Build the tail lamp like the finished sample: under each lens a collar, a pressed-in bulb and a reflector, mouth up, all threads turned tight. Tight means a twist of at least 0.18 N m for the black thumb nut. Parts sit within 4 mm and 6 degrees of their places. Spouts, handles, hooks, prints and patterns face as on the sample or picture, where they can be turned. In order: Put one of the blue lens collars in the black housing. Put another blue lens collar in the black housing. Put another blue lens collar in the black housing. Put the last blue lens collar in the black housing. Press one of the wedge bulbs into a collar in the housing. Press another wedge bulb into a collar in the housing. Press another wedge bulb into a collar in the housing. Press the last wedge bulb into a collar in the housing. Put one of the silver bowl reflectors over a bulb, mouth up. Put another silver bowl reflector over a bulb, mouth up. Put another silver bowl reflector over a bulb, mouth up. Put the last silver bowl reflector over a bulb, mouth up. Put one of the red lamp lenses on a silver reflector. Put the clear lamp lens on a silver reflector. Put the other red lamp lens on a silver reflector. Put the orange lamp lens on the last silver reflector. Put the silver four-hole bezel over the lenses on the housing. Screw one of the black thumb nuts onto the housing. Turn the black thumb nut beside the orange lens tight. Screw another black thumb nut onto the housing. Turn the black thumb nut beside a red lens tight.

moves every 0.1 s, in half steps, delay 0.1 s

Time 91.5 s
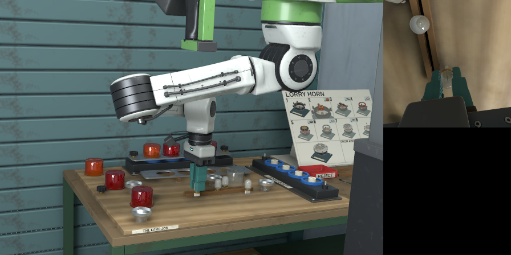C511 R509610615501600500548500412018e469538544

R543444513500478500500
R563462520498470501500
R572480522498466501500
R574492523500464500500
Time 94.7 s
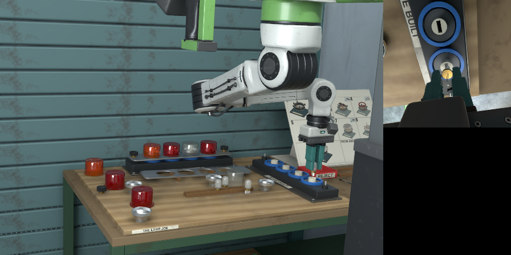C511 R596603642500600500589500545018e514552647

R499500498500470500500e497506497
R499498498500468500500e497490503
R500498500500468500500e497478508
R500500500500472500500
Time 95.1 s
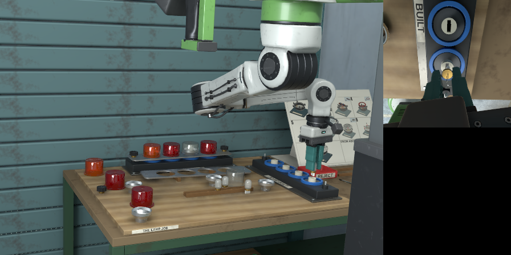C511 R596603642500600500576500564018e514551647

R500500500500478500500
R500498500500486500500
R500500500500494500500
R500500500500498500500
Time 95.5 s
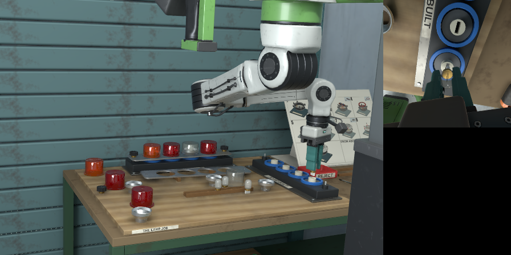C511 R596603642500600500567500575018e514552647

hold
hold
R500506500
R500512500
R500514500e499502498
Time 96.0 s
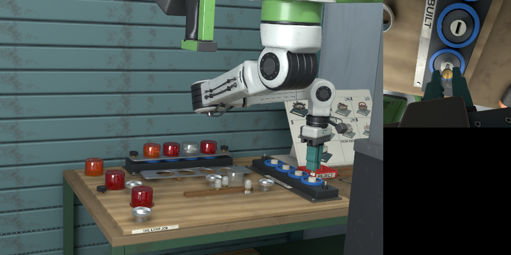C511 R596604642500600500566500575018e514553647

R502512499e497500500
hold
hold
hold
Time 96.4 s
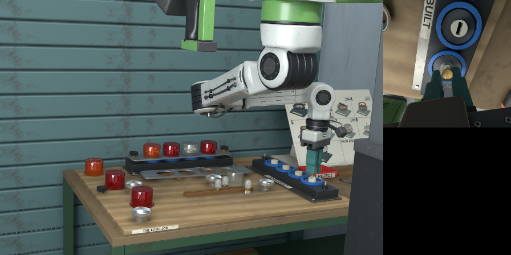C511 R596606642500600500566500575018e514553647

R500504500
R500510500
R500512500
R500512500
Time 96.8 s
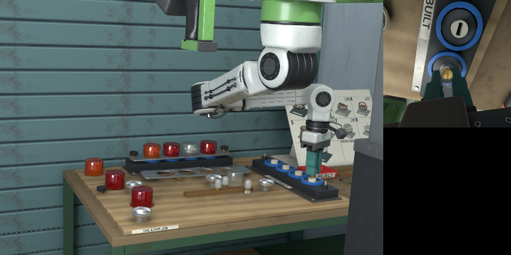C511 R596607642500600500566500575018e514553646

R500518500
R500522500
R500526500
R500530500
hold
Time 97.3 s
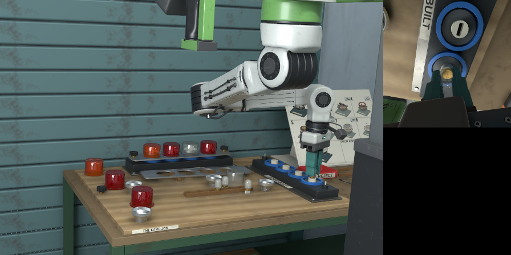C511 R596607642500600500566500575018e513554646

R500530500
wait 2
R500520500
R500512500
R500504500
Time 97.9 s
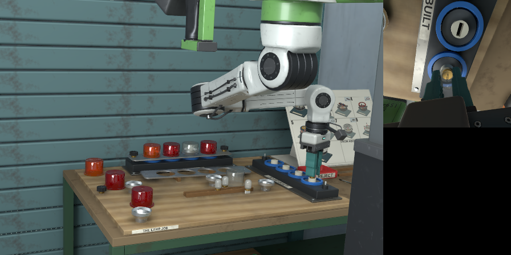C511 R596608642500600500567500575018e513554646

R500496500
R500496500500498500500
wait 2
R500496500500498500513
hold
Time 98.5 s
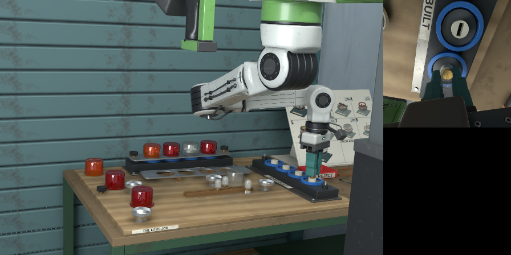C511 R596608642500600500566500575018e513554646

hold
hold
hold
hold
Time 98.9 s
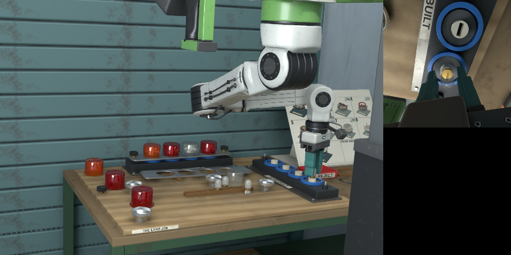C511 R596607642500600500566500575031e513554646

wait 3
R500486500
R500472500500502500500e502480509
R496454498500506500500e499468511
R492446497500510500500e494472508
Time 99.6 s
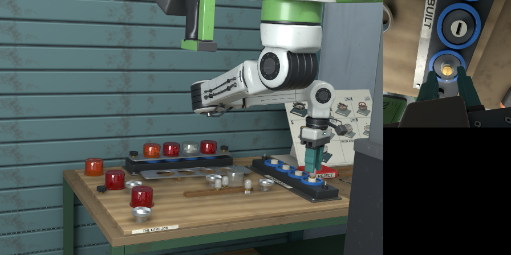C511 R595601642500600500567500574031e513550647

R493464498500508500500e497496500
R497488500e503526492
Re508540488
R496498498500504500503e502530487
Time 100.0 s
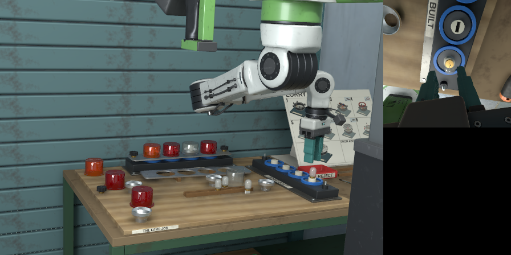C511 R594597642500600500570500572031e513554646

R486496496500518500500e485490495
R473496494500532500500e466456498
R468498494500536500500e459446496
R468500494500536500500e464462489
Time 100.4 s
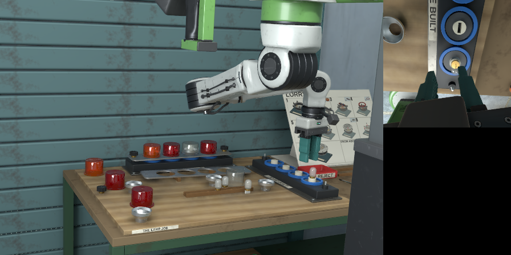C511 R590596641500600500582500557034e508548645

R469502492500538500500
R468502491500538500500
R468504494500536500500
R468506494500536500500
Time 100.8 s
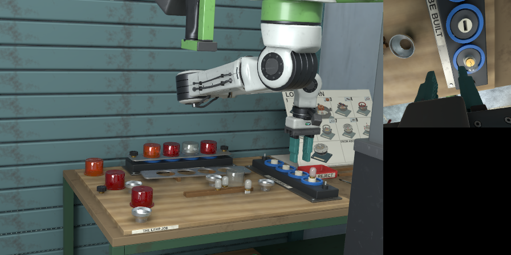C511 R583597639500600500595500532034e500544641

R469506492500538500500
R469504492500538500500
R468506494498536501500
R468506494500536500500e470480475
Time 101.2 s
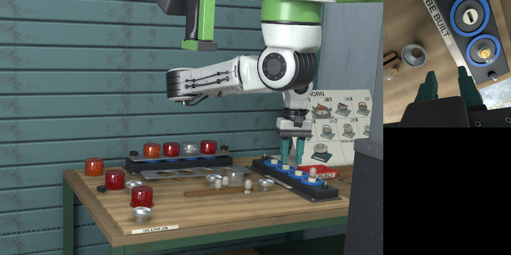C511 R576598638500600500600500505034e493542635

R469506492500536500500
R468504491500536500500
R468504494500538500500
R468506494500538500500
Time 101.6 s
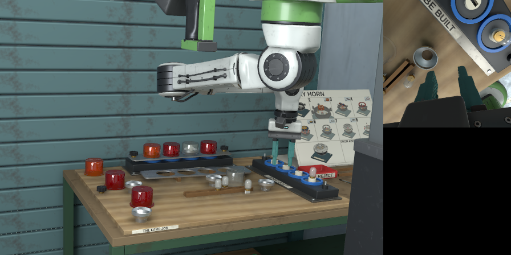C511 R569599636501600500597499477034e487538629

R469506492501536502500
R469506492501536502500
R469506492500538500500
R468506494498538501500e472474471
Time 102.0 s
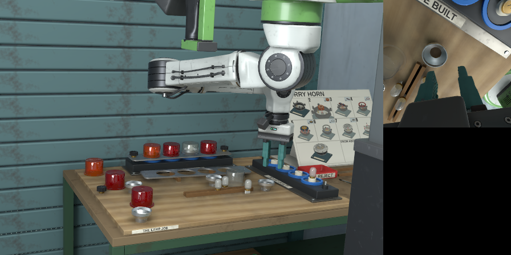C511 R562601635500600500587500452034e481535623

R468506494498536501500e476480470
R469506492500536500500e473496460
R469506492500536500500e473496460
R469506492500538500500
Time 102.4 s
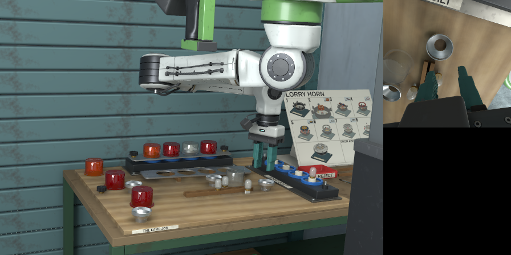C511 R556602633500600500571500430034e476532615

R468508494500538500500
R469510492500536500500
R471512494500532500500
R476512494500528500500e488504468
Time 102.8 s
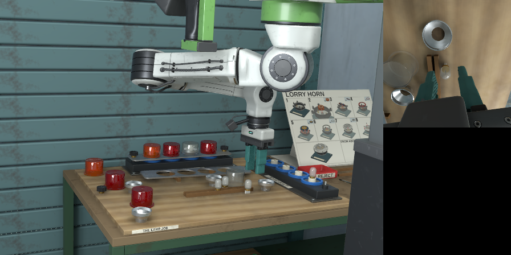C511 R549605632500600500550500413034e472529608

R483514496500520500500e493510477
R490512498500512500500e498506489
Re499502496
hold
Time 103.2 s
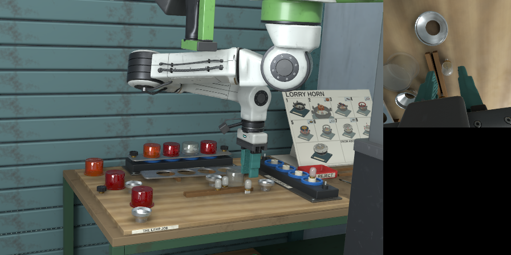C511 R546607631500600500541500409034e470530604

hold
R500506500500498500500
R499514498500494500500
R499528498500492500500
R500538500500492500500
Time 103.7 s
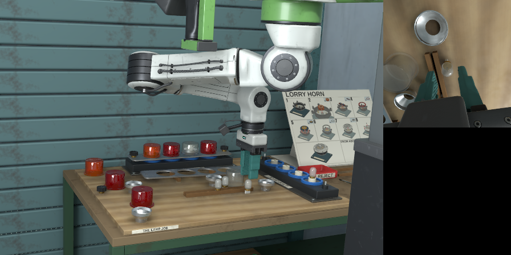C511 R546609631500600500543500410034e470533604

R500536500500494500500
R499524498
R500510500
R500502500
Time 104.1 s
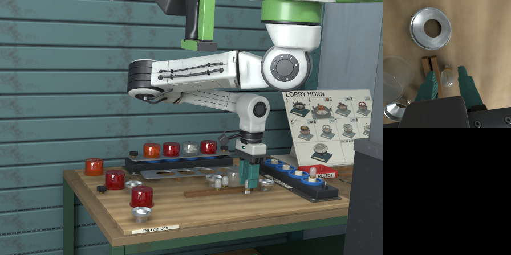C511 R546616631500600500546500411034e471537603

hold
R500500500500500500475
hold
hold
hold
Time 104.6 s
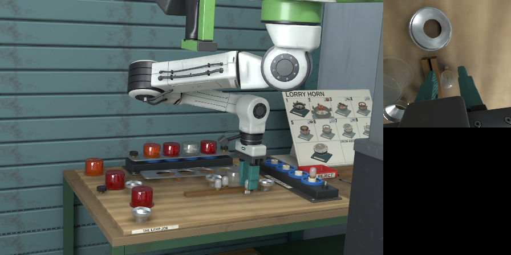C511 R546616631500600500546500411032e471537603

hold
hold
hold
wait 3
R500486500
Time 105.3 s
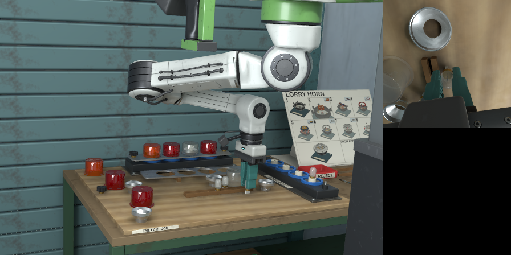C511 R546616631500600500546500411018e471537603

R500470500
R504448502500496500500
R510436505500490500500
R521448511500480500500
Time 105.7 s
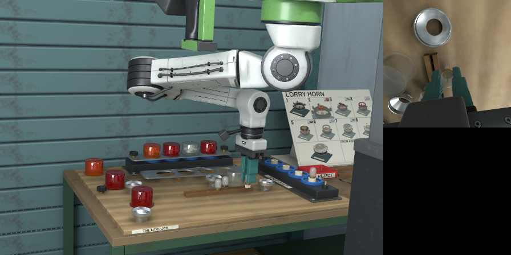C511 R547608632500600500548500412018e470532604

R531470520500470500500
R537486524500464500500e526510551
R538490522500462500500
R537494524500462500500
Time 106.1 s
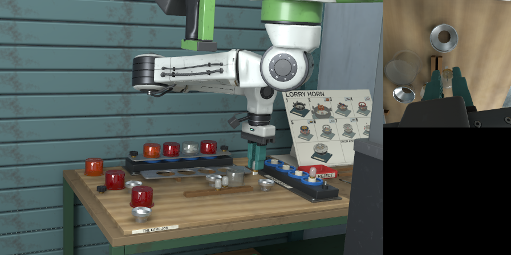C511 R553602636500600500567500425018e475533614

R537496524500464500500
R537498521500464500500
R538498522500464500500
R537498524500462500500
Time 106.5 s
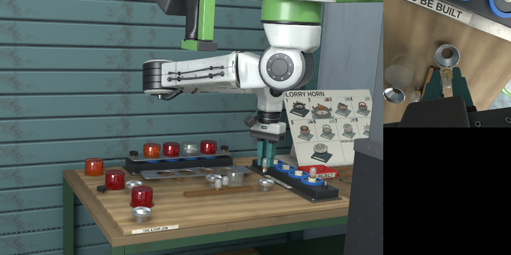C511 R562601641500600500586500449018e482538623

R537496524500462500500
R535498522502464499500
R535498522502464499500
R535496522501462502500e535508536
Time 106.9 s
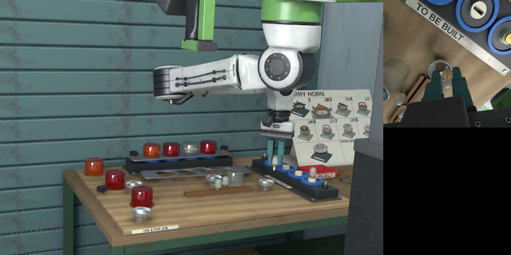C511 R569600645501600500596499472018e488542630

R538498522500462500500e537508536
R537498524500464500500
R535498522500464500500
R535498522500466500500
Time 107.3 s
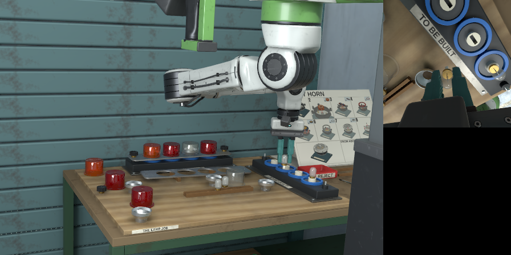C511 R578600651500600500600500503018e496544637

R534498521502466499500
R531500518502468499500
R530502519500470500500
R529504517500472500500
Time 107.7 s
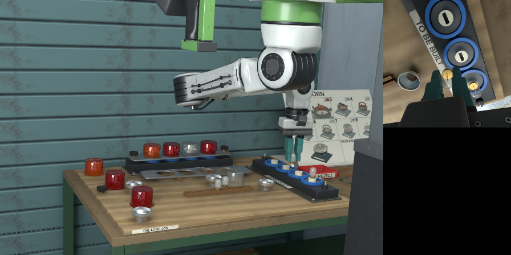C511 R584600655500600500597500524018e503547642

R525506516500476500500
R518510511500482500500e516504510
R511514506500488500500
R504510502
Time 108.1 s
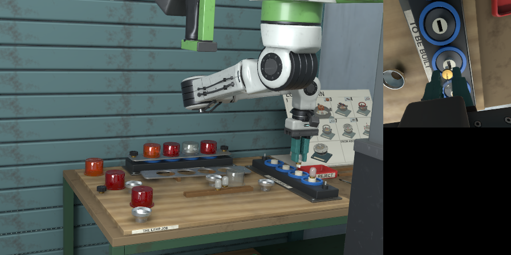C511 R588602658500600500592500539018e507549644

hold
hold
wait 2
R500506500500498500500
R500512500
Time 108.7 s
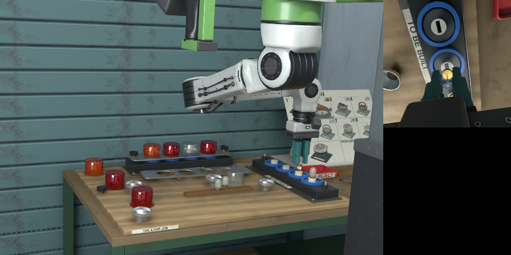C511 R589603658500600500591500541018e507550644

R500514500500498500500
R500512500
hold
hold
